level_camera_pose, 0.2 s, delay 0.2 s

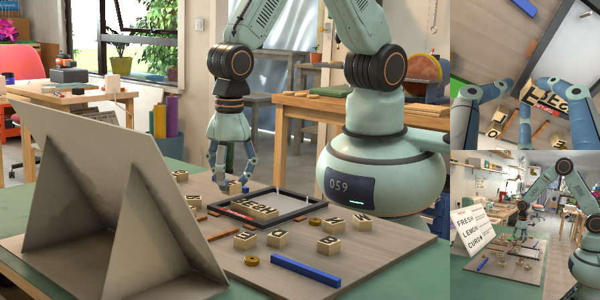R 12 339 1153, 0 100 1, 67 1 -74, 40, tips 0 -27 147, 25 14 147, -24 14 147. Base. Camera 412, 0 23 97, 100 -2 0
R503585538500600501567501426040t500500500i500500500m500500500 B500500500

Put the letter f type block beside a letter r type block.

R503585538499600500571501429025i496499499m503499498
